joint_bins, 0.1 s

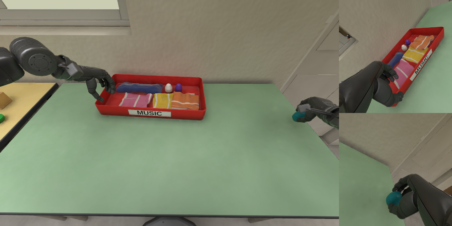R joints 106 88 -111 105 33 -44 71, 520 -539 90, 31 -15 -94, 85 -40 34, 33, tips 15 25 124, 21 71 125, 4 75 125, -12 69 122, -28 71 109. L joints 121 60 -109 103 95 -49 16, 545 239 177, 2 -8 -100, -88 47 -5, 35, tips 15 -22 124, 21 -72 125, 4 -72 125, -13 -73 122, -27 -75 109. Torso joints 208. Base. Head 0 40. Camera 140 -1 514, 68 0 -73, 0 -100 0

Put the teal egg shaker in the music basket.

133 121 128 130 131 122 129 47 128 128 128 128 128 128 128 128 128 128 127 128 128 128 128 128 128 128 128 128 128 128 94 128 128 128 128 128 128 128 128 128 128 128 128 128 128 128 128 128 128 128 128 128
